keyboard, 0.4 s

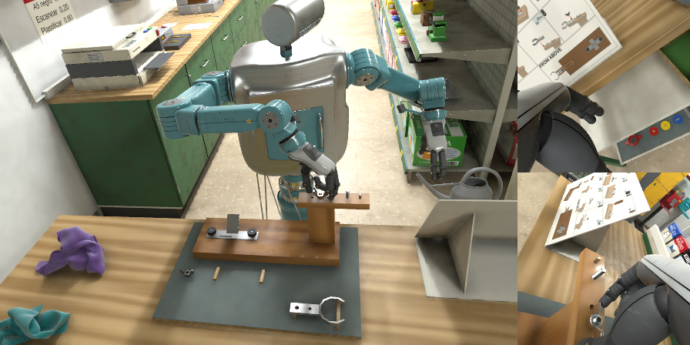R 74 609 745, -2 100 0, 81 1 -58, 28, tips 15 17 124, 15 77 126, 7 44 74. L 433 730 978, -1 99 13, -4 -13 99, 96, tips 15 12 123, 21 -106 124, 4 -106 125. Base. Camera 812, -8 58 81, 99 13 0

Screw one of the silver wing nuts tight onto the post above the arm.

R> s1 q43 x2 thumb 0 2 0 index 0 -3 0
